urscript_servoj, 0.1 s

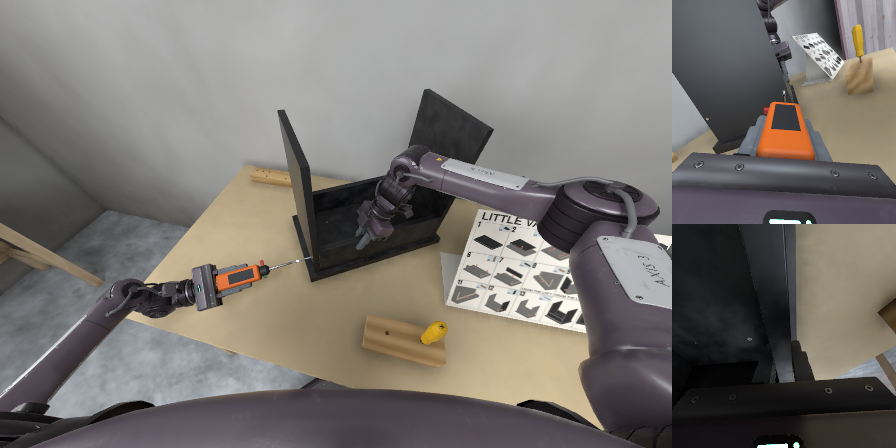R joints 84 30 -97 77 -67 19 30, 524 -69 876, -14 40 -91, -95 -32 0, 18. L joints -9 52 -7 82 -60 55 160, 416 249 870, 33 -95 0, -86 -29 -42, 42. Torso joints 726. Base. Head 0 50. Camera 132 1 1432, 64 0 -77, 0 -100 0
servoj([1.4670, 0.5295, -1.6953, 1.3485, -1.1644, 0.3326, 0.5206]) # right
rq_move(214) # right
servoj([-0.1531, 0.9118, -0.1294, 1.4384, -1.0511, 0.9645, 2.7908]) # left
rq_move(158) # left
set_torso([0.726])
set_base([0.000, 0.000, 0.0000])
set_head([-0.0015, 0.8714])

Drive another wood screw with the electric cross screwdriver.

servoj([1.4480, 0.5170, -1.7012, 1.3392, -1.1482, 0.3215, 0.5207]) # right
rq_move(255) # right
servoj([-0.1462, 0.9120, -0.1343, 1.4327, -1.0527, 0.9681, 2.7909]) # left
rq_move(181) # left
set_base([0.000, 0.000, -0.0006])
